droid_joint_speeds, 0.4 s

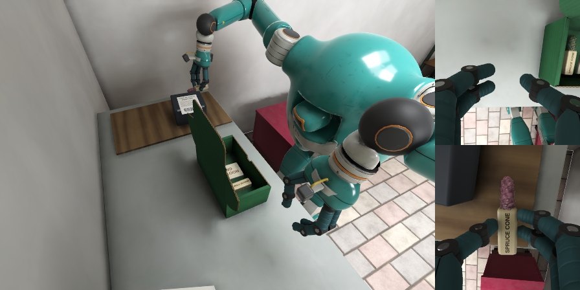R joints 122 138 -97 135 -83 77 -69, 314 -454 72, 19 0 -98, 1 -100 0, 20, tips 0 -19 145, 12 19 146, -12 18 147. L joints 99 85 -50 126 -80 87 -28, 446 202 135, 22 -16 -96, -12 -98 14, 29, tips 0 23 145, 12 -23 146, -12 -22 146. Torso joints 395. Base. Camera 690 300 530, -38 -61 -70, -85 53 0

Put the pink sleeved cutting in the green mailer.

[0.17, -0.03, 0.32, -0.12, 0.26, 0.41, -0.01, 0.96, 0.000, 0.000, 0.000, 0.000, 0.000, 0.000, 0.000, 0.000, 0.000, -0.01, 0.00, 0.00, 0.00, 0.00, 0.00, 0.00, 0.77, 0.000, 0.000, 0.000, 0.000, 0.000, 0.000, 0.000, 0.000, 0.000, 0.002, 0.000, 0.000, 0.000]
